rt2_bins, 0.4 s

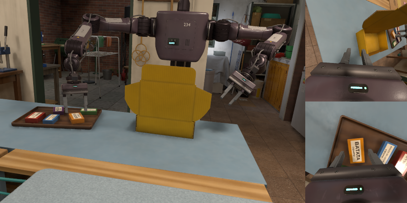R 538 -415 857, 20 16 -97, 61 -79 0, 74. L 462 253 958, 39 -57 -73, -27 -82 50, 33. Base. Camera 1495 118 1200, -95 -18 -26, -20 98 6

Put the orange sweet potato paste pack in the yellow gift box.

0 128 128 106 128 128 128 82 128 128 128 128 128 128 177 128 128 128
